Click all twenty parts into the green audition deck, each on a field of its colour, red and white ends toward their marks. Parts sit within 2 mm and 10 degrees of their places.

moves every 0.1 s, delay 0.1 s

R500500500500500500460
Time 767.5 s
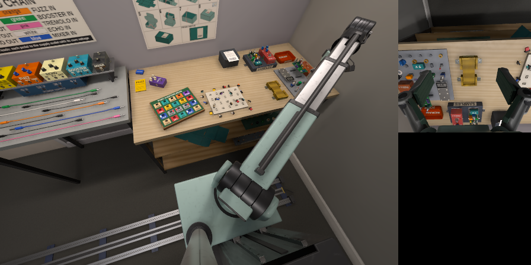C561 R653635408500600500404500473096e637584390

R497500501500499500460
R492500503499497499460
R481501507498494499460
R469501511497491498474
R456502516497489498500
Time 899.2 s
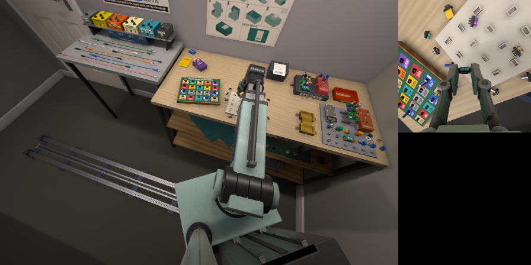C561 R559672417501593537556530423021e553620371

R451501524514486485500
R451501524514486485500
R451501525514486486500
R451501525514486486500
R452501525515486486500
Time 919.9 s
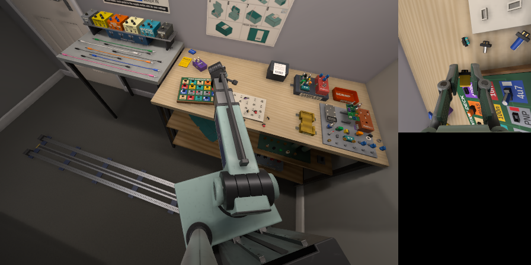C561 R540679444534582545457557430021e523630394

R479500501507516517500
R479500501507517517500
R479500500507517517500
R480500500506517517500
R480500500506516517500
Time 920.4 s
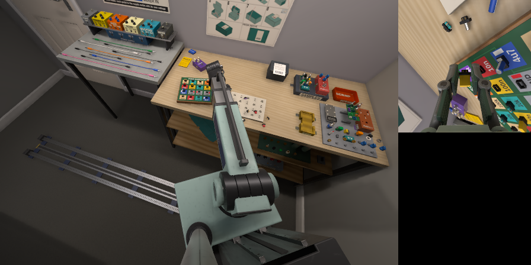C561 R531679445525585546428548450021e520629393

R479500501506516517500
R479500501506516517500
R479499501506517517500
R480500500507517517500
R480500500507517517500
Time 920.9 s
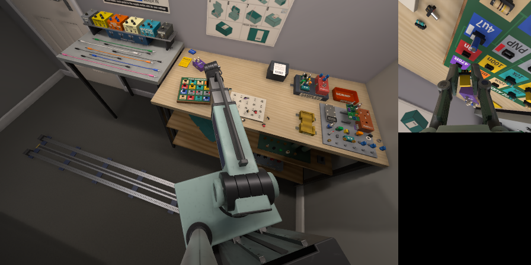C561 R522679445515586549409531474021e517629392

R480503500507516517500
R481506500506516517500
R483512500506516517500
R486516500506516516500
R490515500505513513500
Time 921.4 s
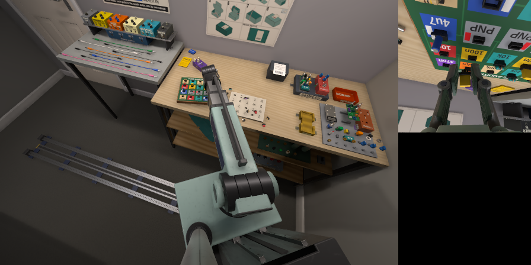C561 R515682445507583555400509499021e515632389

R493511500504510510500
R496507499
hold
R500501500500501501500
hold
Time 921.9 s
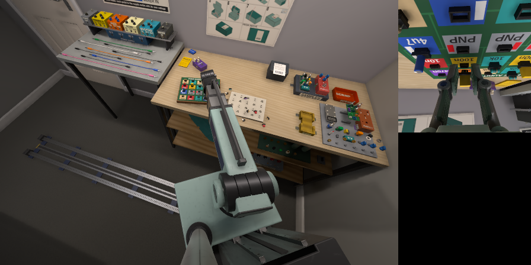C561 R513685445505582557400500508021e514636387

hold
hold
R500502500500500499500
R501505501
R500506501
R500506501
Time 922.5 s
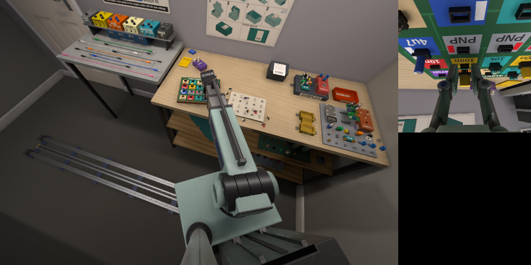C561 R513686445505582557400500509021e514637388

R500504500
hold
hold
hold
R500500500500500500510
R500500500500500500506
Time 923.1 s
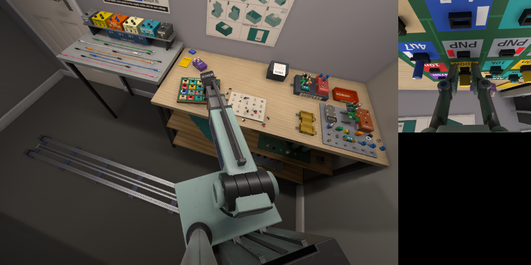C561 R513687445505582557400500509021e514637388

R500499500
R500498501
R501492509
R502488516
R502489516
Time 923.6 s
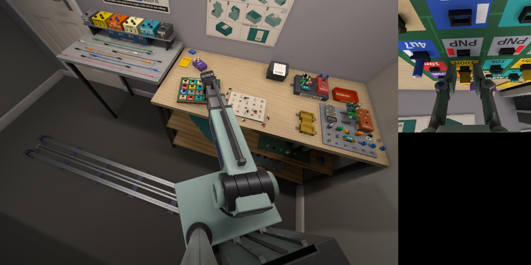C561 R513686447505582557400500509027e514636390

R501495510
R500499503
hold
R500500500500500500473
hold
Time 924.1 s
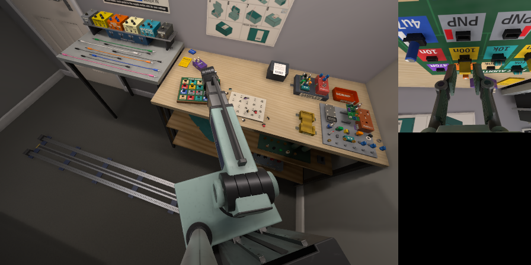C561 R514684450505582557400500509027e515635392

hold
hold
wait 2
R500503500
R500509501
R500514501
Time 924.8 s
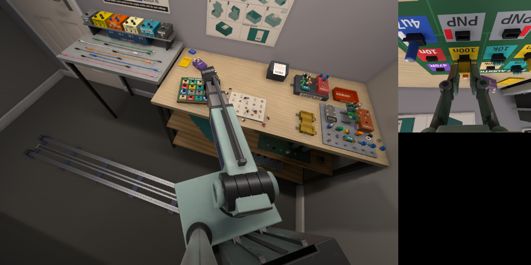C561 R514684450505582558400500508017e515635392

R500518502
R500520502
R501520502
hold
hold
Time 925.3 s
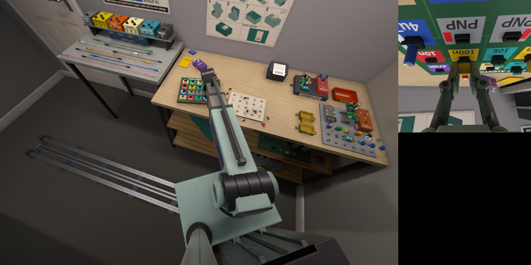C561 R513685451505580560400500508017e514637393

R501514502
R500506501
R500501500
R500498500
R501497500
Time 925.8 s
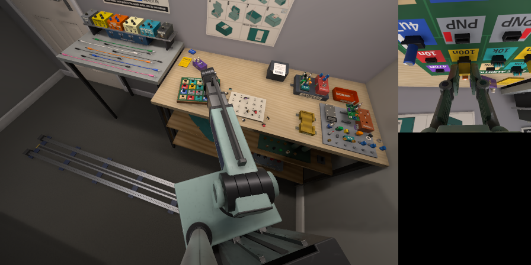C561 R513684450505581558400500508017e514635392

hold
hold
hold
R500498499501500500510
R500500499501500500508
hold
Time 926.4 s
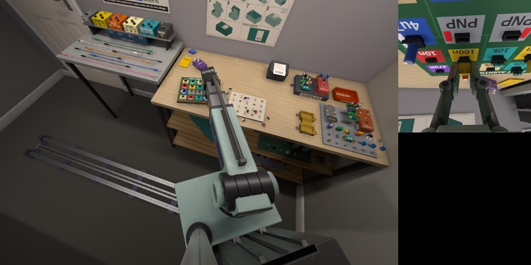C561 R514684450505582558400500508020e515635392

R500501500
R500496499
R500490497
R503485494499496499500
R507483491497491498500
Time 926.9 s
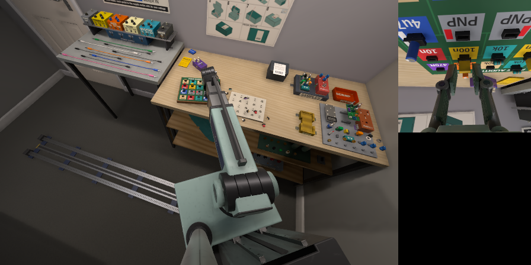C561 R514682449505582558400500508025e515633391

R517485486496485497500
R526490479495480497500
R537496472494477497500
R545498466494476497503
R550499463494476496500
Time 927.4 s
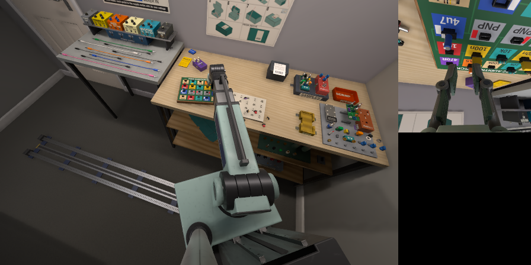C561 R523678441495585552401504483025e530628386

R552499461494476496500
R552500460494476496500
R551500460494476496500
R552500460494476496500
R552500461494475495500
